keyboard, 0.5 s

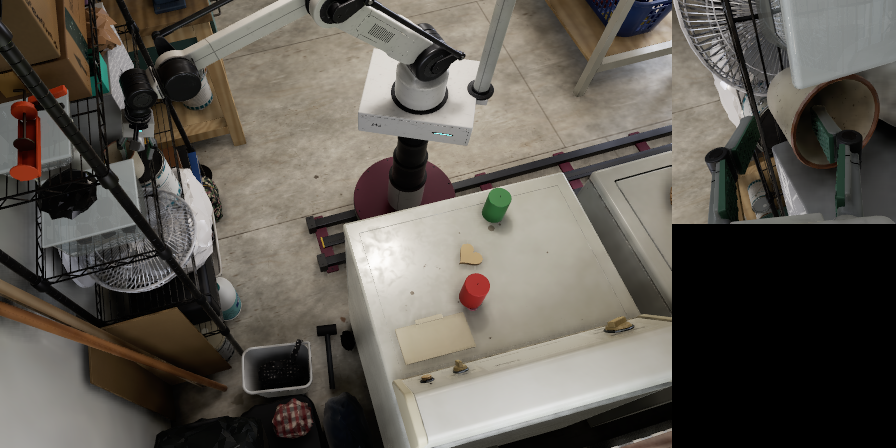R -604 1187 868, -35 93 -9, -90 -36 -25, 52. Base. Camera 2375, -4 88 47, 100 4 0

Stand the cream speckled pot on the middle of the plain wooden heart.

> x40
